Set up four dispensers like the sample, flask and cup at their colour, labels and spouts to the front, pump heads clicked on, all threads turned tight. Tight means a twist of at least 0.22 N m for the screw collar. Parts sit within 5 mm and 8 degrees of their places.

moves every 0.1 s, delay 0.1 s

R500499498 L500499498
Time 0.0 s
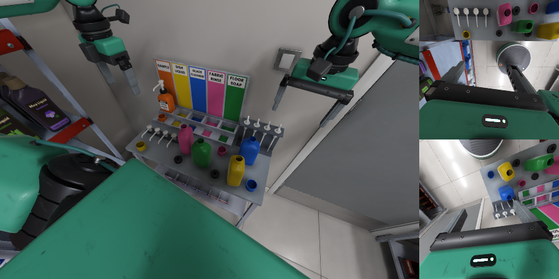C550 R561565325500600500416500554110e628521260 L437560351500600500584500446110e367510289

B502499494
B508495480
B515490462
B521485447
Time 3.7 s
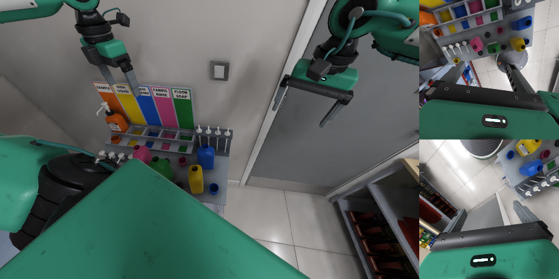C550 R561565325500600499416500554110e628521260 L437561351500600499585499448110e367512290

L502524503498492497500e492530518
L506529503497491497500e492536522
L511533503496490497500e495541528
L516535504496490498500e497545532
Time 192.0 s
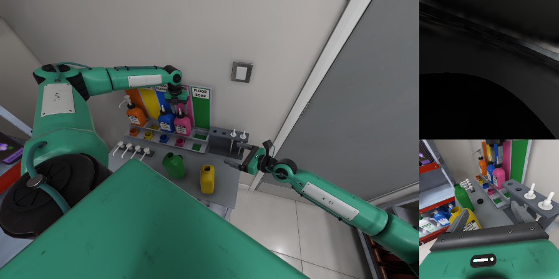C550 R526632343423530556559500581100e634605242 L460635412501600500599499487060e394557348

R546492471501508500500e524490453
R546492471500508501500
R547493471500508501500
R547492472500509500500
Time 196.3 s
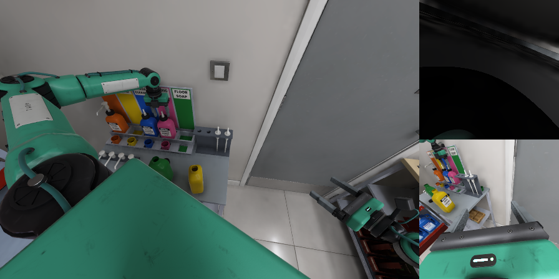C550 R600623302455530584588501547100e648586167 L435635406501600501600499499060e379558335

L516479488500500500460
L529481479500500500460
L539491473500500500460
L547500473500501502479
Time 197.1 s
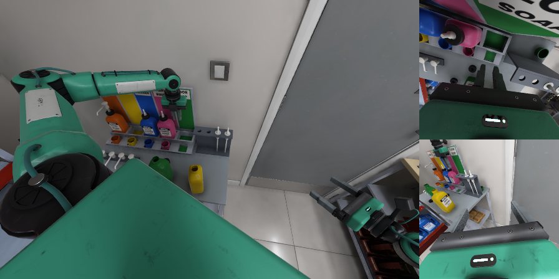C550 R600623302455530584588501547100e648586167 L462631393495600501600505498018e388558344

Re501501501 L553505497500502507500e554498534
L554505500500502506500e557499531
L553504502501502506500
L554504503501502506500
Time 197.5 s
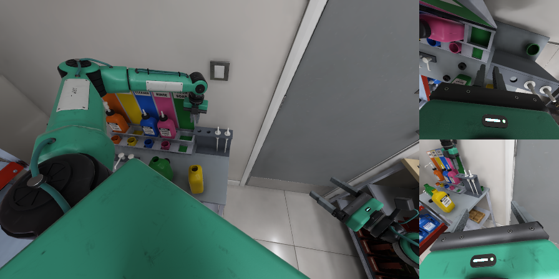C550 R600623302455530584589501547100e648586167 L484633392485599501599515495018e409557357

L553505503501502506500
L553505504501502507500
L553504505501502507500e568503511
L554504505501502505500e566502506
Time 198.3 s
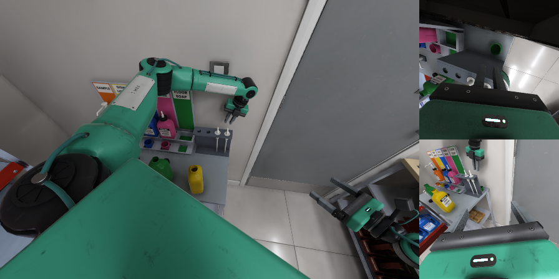C550 R600623301455529584588501547100e647586167 L526638396470595503595530491018e459561367

L522540502
L508537501e520521494
L501527500
L498515500
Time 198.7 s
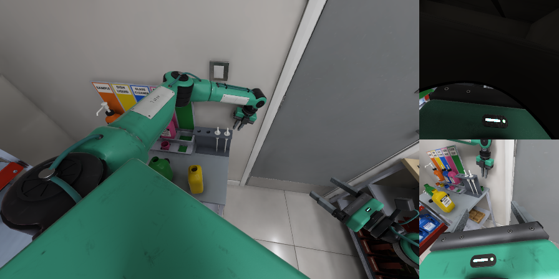C550 R600623301455529584588501547100e647586167 L539653397470595503595530491018e473570364

L498507500
L499501500
hold
hold
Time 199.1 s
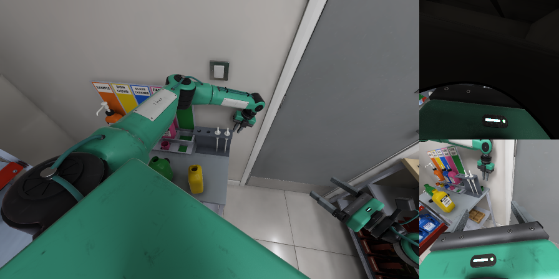C550 R600623301455529584588501547100e647586167 L539657397470595503595530491018e475572364

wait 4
L497499500
L497499501
hold
hold
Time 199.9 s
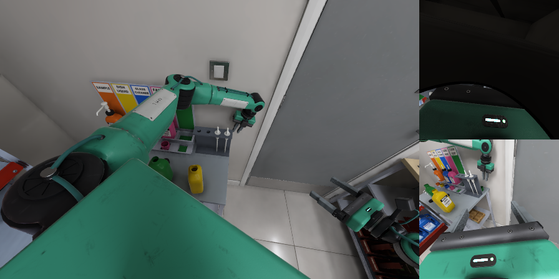C550 R600623301455529584588501547100e647586167 L539657398470595503595530491018e474572364

hold
L496500499501500501500
L494500500
L495500500
hold
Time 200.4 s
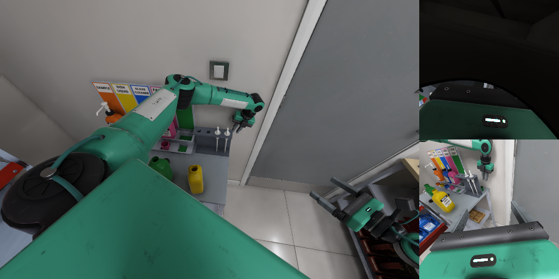C550 R600623301455529584588501547100e647586167 L538658398469595504595531491018e474572364

hold
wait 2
L498499500
hold
hold
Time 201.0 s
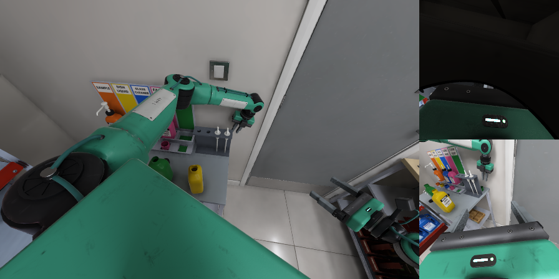C550 R600623301455529584588501547100e647586167 L538658398469595504595531491018e473572364

hold
L487509501
L475520502
L469529503
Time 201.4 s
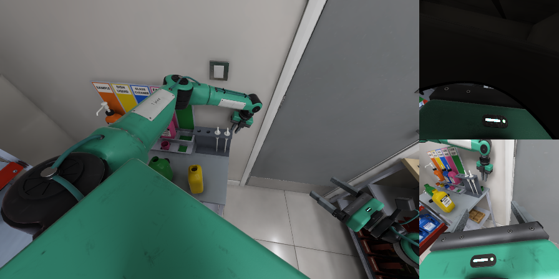C550 R600623301455529584588501547100e647586167 L536659398469595504595531491018e472572364

L472531503e485513499
L482533502e497515497
L492533500
L500526499
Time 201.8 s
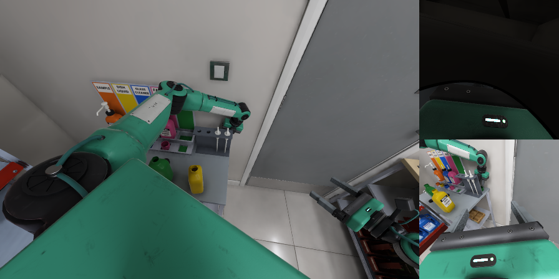C550 R600623301455530584588501547100e648586167 L526672400469595504595531491018e466578364

L500517499
L499507500501500499500
hold
hold
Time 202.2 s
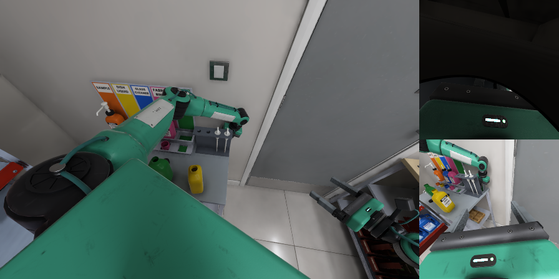C550 R600623301455529584588501547100e647586167 L525681400470595504595531492018e468583363

L500499499500500500482
hold
hold
hold
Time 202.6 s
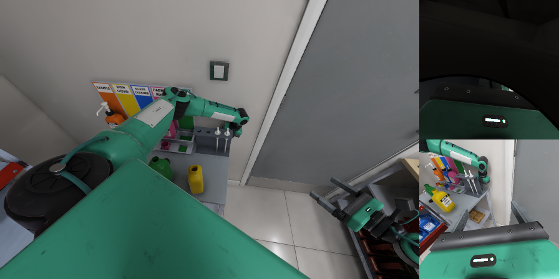C550 R600623301455529584588501547100e647586167 L526681400470595504595531492004e468583363

hold
L499497499
L499493500
L499480500
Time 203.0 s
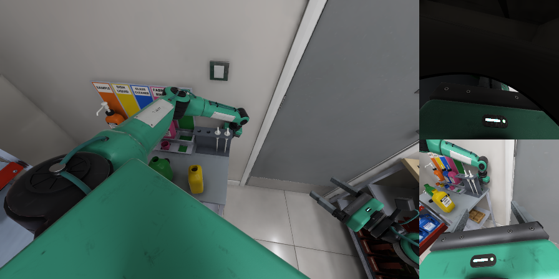C550 R600623301455529584588501547100e647586167 L526680399470595504595531492004e468583363

L499465500500501499500
L499452500500503498500e486472508
L499446500499506498500e484468507
L499443500499508498500e485469506
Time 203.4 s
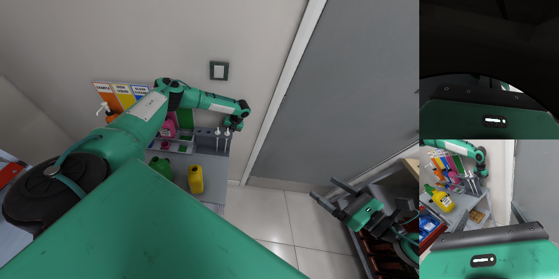C550 R600623301455529584588501547100e647586167 L526665400472596506595529489004e463575365

L498443499499508497500e484471505
L493444498499509497500e477471503
L486446496498510496500e471474502
L474454492498511496500e460478499
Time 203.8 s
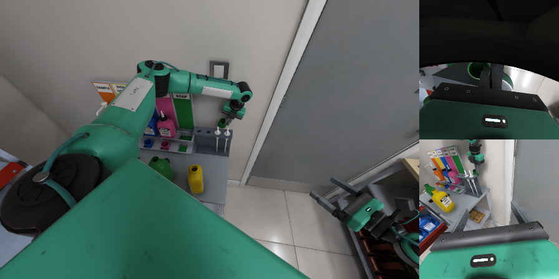C550 R600623301455529584588501547100e647586167 L524641399477597508594524476004e454562367

L462463489498511496500e450482496
L453473486498510497500
L449481485498508498500
L447489484498507498500
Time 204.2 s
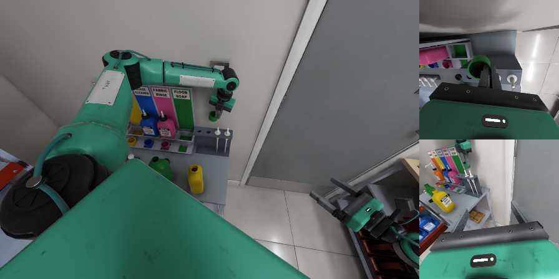C550 R600623301455529584588501547100e647586167 L511628395483598509591519463004e433554366

L446493483498507498500
L446494483498508498500
L445495483498508498500
L446497483498508497500
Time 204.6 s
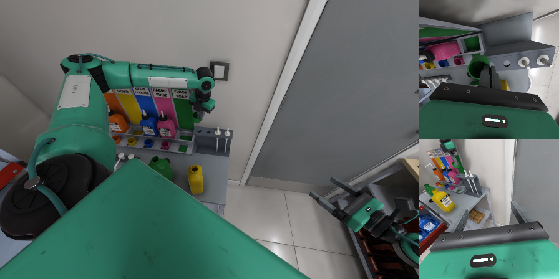C550 R600623302455529584588501547100e648586167 L487624388488599508586514451004e409554357

L449502484498508497500
L457516486498509497500
L467531489497510498500
L480545493497510498500e489507492
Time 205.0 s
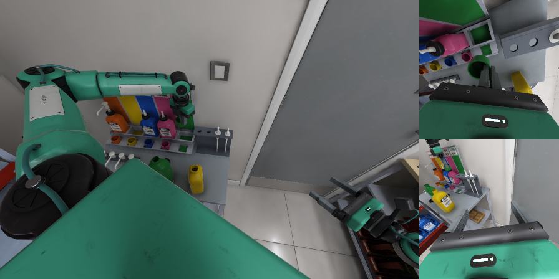C550 R600623302455529584588501547100e648586167 L468629382494600506580509440004e389557345

L491552496498508498500e500506500
L497556498498508498500e508509507
L500556498498508498500e512511510
L500554498498508497500e514512511
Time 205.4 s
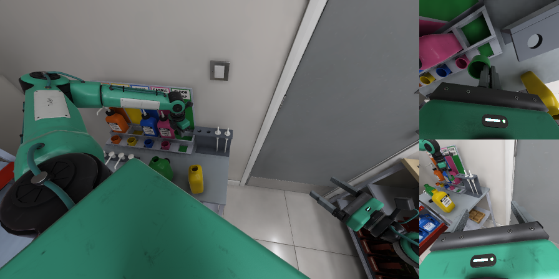C550 R600623302455530584588501547100e648586167 L464650380497600503572504430004e387560343

L500549498498507497500
L500539498499505498500
L501527498500504499500
L500515499
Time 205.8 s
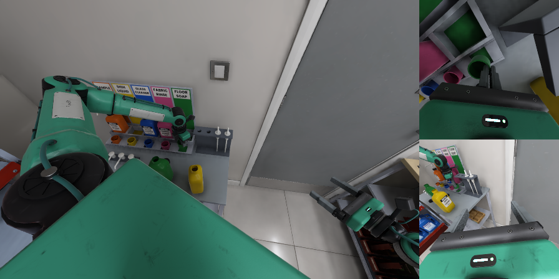C550 R600623302455530584588501547100e648586167 L464670380500600501565500424004e392565347

L500506499500501500500
hold
hold
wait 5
L500499499
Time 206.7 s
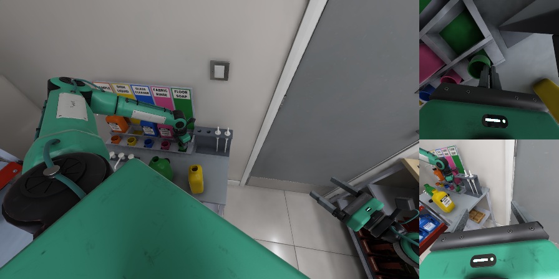C550 R600623302455530584588501547100e648586167 L464673380500600501564500423004e393566348

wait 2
L500506500
L499512500
L499512500
L500508500
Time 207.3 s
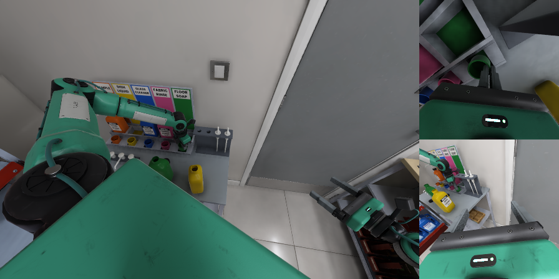C550 R600623302455530584588501547100e648586167 L464676380500600500564500423004e395567349

L500507499
L500506499
L500503499
hold
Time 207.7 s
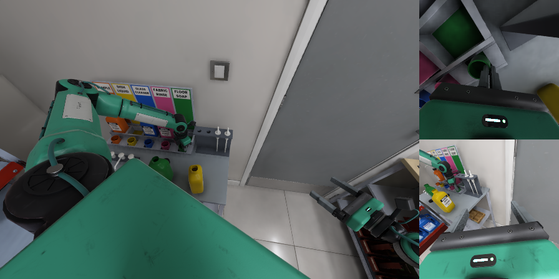C550 R600623302455530584588501547100e648586167 L464679380500600500564501423004e396569349

hold
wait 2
L500501499500500499510
hold
hold
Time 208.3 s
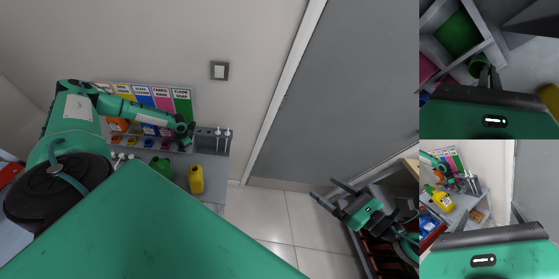C550 R600623302455530584588501547100e648586167 L464679380500600500564500423014e396569350

hold
L499498499
L499497499
L500493500
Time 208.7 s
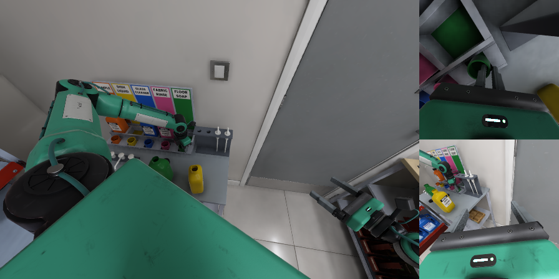C550 R600623302455530584588501547100e648586167 L464679380500600500564500423014e396569349

L500487500
L500484499
L500485499
L500490499
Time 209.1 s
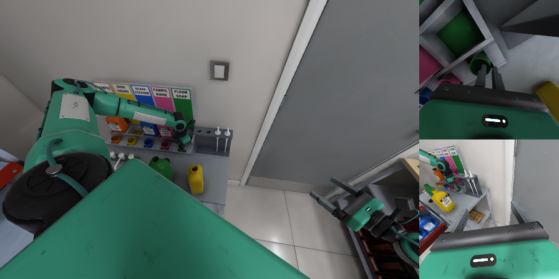C550 R600623302455530584588501547100e648586167 L464675380500600500564500423014e394567348

hold
L499498499
hold
hold
L501499499
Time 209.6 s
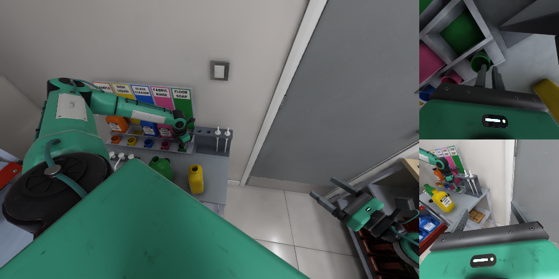C550 R600623302455530584588501547100e648586167 L464672380500600500564500423014e393567347

L502499500 B500500501
L504499500500501500500 B500500504
L506499501e508498506 B500500506
L509499501500502500500 B500500508
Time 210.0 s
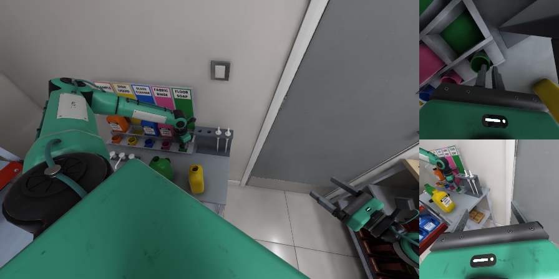C550 R600623302455530584588501547100e648586167 L465672381500600500564500423014e394567348

L511499501500502500500 B500500509
L512500501500502500500 B500500511
L514499501500503500500 B500500513
L517499501500503500500 B500500515
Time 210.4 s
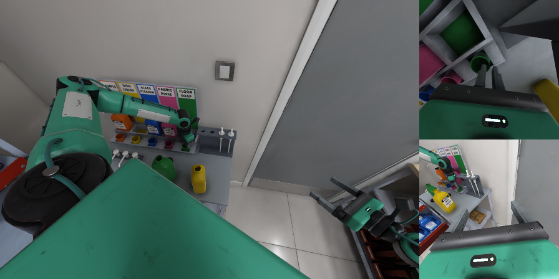C550 R600623302455530584588501547100e648586167 L469673381500600500562500421014e397567351

L518499502500503500500 B500500516
L520499502500504500500 B500500517
L522499502501504500500 B500500519
L523499501501504500500 B500500520
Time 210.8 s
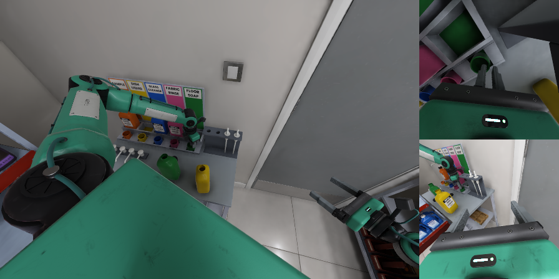C550 R600623302455530584588501547100e647586166 L478673382500600500557500418014e404568355

L524499501500504500500 B500500521
L525499500500505500500 B500500522
L526500500500505500500e525500511 B500500523
L527499500500505500500e525502510 B500500524
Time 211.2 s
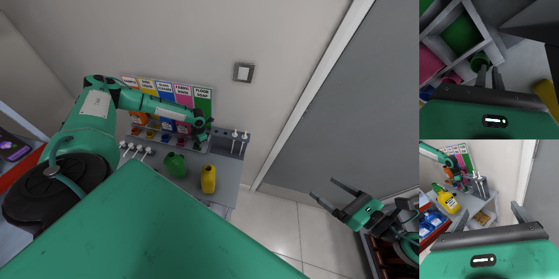C550 R600623302455530584588501547100e647586166 L488673383500600500552500414014e413569359

L528498500500505500500e525503509 B500500525
L528499499500505499500e525504508 B500500525
L529499498500505499500 B500500525
L529499498500505500500 B500500525
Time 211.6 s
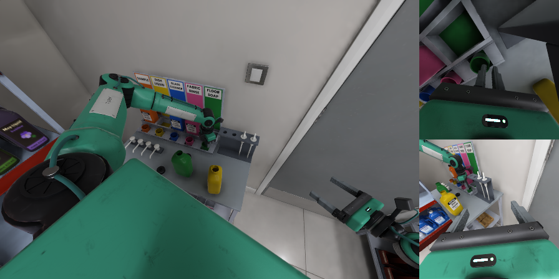C550 R600623302455530584588501547100e648586167 L498673383500600500546500411014e421570362

L529499497501505500500 B500500526
L528499497501505500500 B500500526
L527499496500505500500 B500500525
L527499496500505500500 B500500524
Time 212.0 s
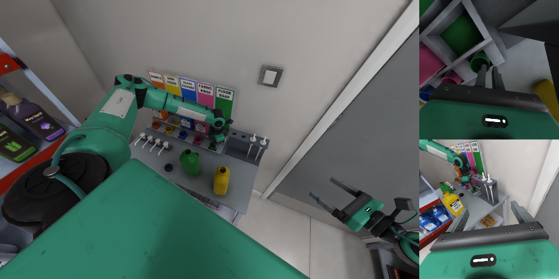C550 R600623302455530584588501547100e647586165 L512673383500600500539500408014e433572365

L526499496500504500500e527501504 B500500523
L525499495500504500500 B500500523
L525499495500504499500 B500500522
L523499495500505499500 B500500521
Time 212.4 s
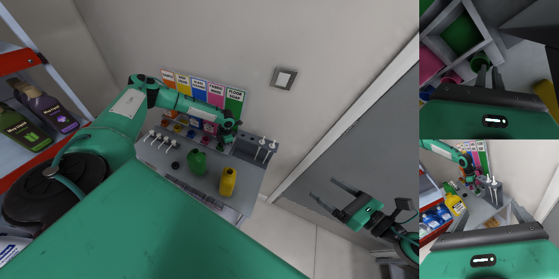C550 R600623302455529584588501547100e647586166 L523673381500600500533500406014e443573366

L521499495500504500500 B500500520
L520499494500504500500 B500500519
L519499495500503500500 B500500517
L516499495500503500500 B500500516
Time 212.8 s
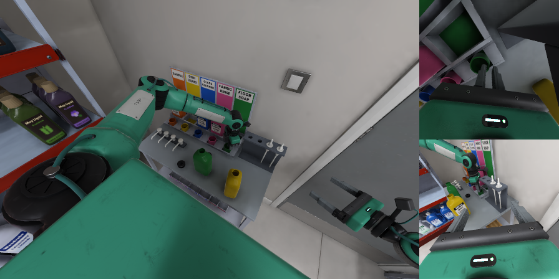C550 R600623301455530584588501547100e647586166 L532673379500600500527500404014e451574366

L514499495500503500500 B500500514
L512500496 B500500512
L511499496501502499500 B500500510
L509499497501502499500e512498500 B500500509
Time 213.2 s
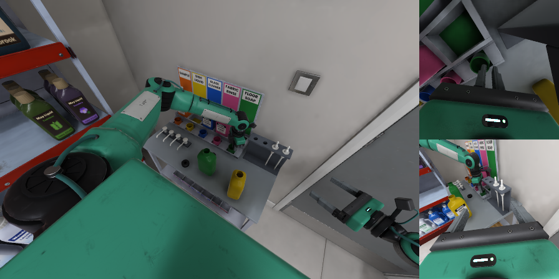C550 R600623301455529584588501547100e647586166 L538673377500600500524500403014e456576366

L507499497500502500500e511498500 B500500507
L505499498 B500500505
B500500503
hold
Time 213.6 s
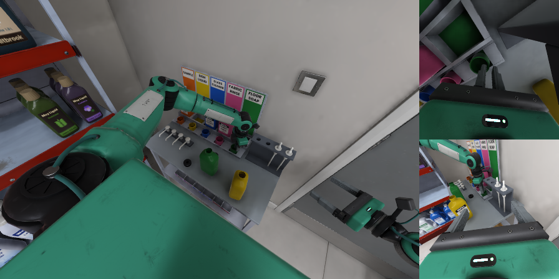C550 R600623301455530584588501547100e647585167 L541672377500600500522500402014e459575366

hold
R497500501 L498497498500500500540
R487502510500498500500 L493487490500500500540
R476505521500496500500 L487474481500500500533
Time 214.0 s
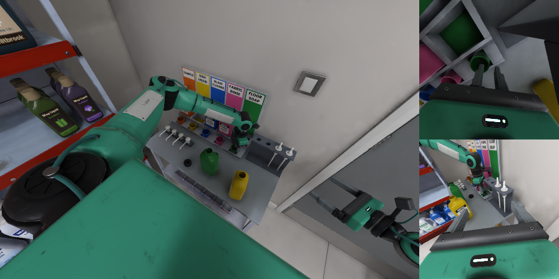C550 R599623302455530584588501547100e647585167 L541671376500600500522500402035e459574366

R467508529500494500500 L481464473
R462510533500493500500 L478459469500501500500e474475503
R459511535500492500500 L479457467e475474502
R460511535500493500500 L481456466e480478500
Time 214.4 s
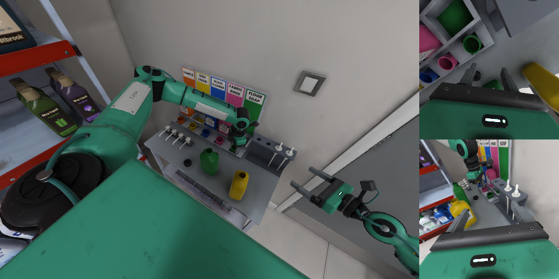C550 R585626314448529580584501555100e650590184 L534656365500600501521501402057e450566367

R460511535500493500500 L484456464e483479500
R459511535500493499500 L488455464e489477498
R459513535500493499500 L492456463499501500500
R461510535500493499500 L497454463
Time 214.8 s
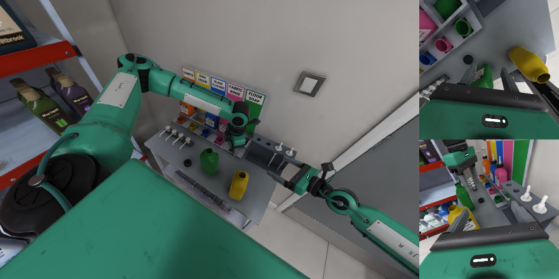C550 R569632330439530574577500563100e649598207 L528639350501600501521501402057e442557367

R460512534500493500500 L502455462
R461512534500492500500 L507455462e517476499
R463519532500492500500 L511456462500501501500
R468526528500492500500 L513459463
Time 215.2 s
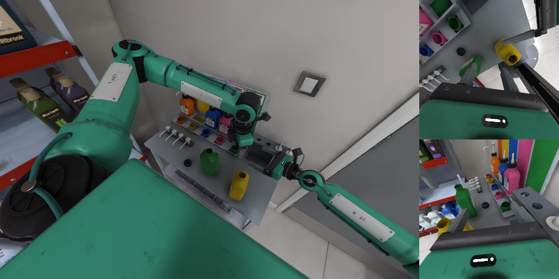C550 R552637344431530566570501572100e640607226 L530620335501600500520500402057e444548366

R476536518500492500500 L513469466
R485541510500493499500 L512483470499501500500
R493537503500495499500 L509507477
R497528500500496500500 L506529484
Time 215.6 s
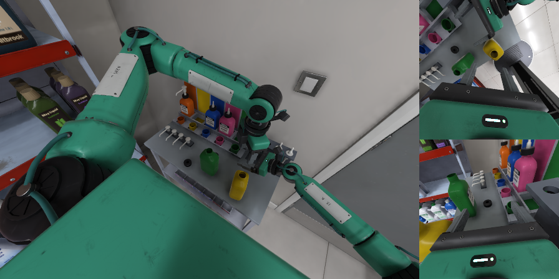C550 R544652352424530558561500579100e625622235 L535609322500600500518500402057e454540366

R499516499 L503545492e513522503
L501549497500501500500
L499542499
L499531498
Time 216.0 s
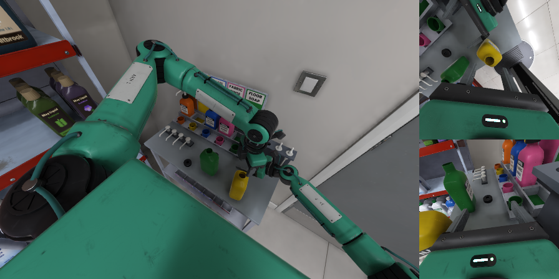C550 R543658352423529556559501581100e619628234 L537625320500600500518500402057e460548366

L500516499
R500499499
hold
L499499499
hold
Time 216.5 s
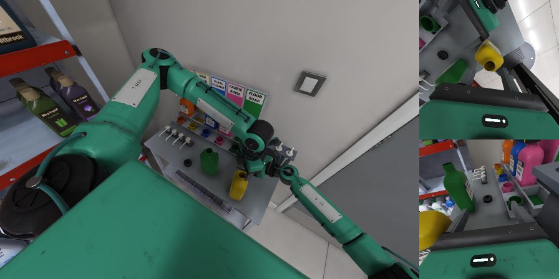C550 R543658352423529556559501581100e620627234 L537634320500600500518500402057e462553367

hold
hold
hold
R500498500
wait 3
L498511498
